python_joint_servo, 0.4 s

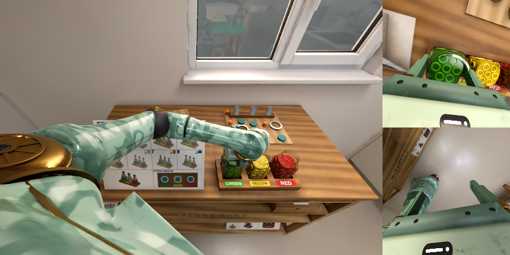R joints 42 85 -43 114 118 -106 61, 358 -444 235, 0 0 -100, 0 -100 0, 110. L joints 63 21 -83 92 80 -114 144, 487 109 110, 28 21 -94, 60 -80 0, 80. Torso joints 424. Base. Head 36 45. Camera 106 48 643, 57 42 -71, 59 -81 0
right.servo_j([0.726, 1.480, -0.748, 1.989, 2.056, -1.848, 1.062])
right.gripper.move(0.110)
left.servo_j([1.103, 0.367, -1.440, 1.605, 1.388, -1.981, 2.514])
left.gripper.move(0.080)
torso.move(0.424)
base.move(0.000, 0.000, 0.000)
head.move(0.631, 0.787)

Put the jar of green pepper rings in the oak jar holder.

right.servo_j([0.725, 1.481, -0.748, 1.991, 2.055, -1.846, 1.061])
left.servo_j([1.087, 0.363, -1.444, 1.589, 1.360, -1.957, 2.499])
left.gripper.move(0.066)
